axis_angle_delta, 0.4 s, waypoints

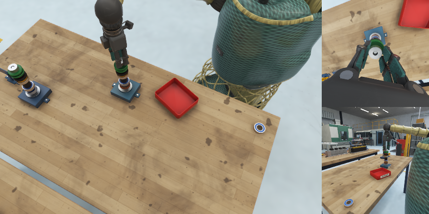R 700 0 230, 0 0 -100, -13 99 0, 34. Camera 805 639 966, -20 -44 -87, -92 39 1

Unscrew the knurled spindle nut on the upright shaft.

position: 0.0 0.1 0.4; rotation: 0.00 -0.01 1.00 38.3; gripper: 2.4
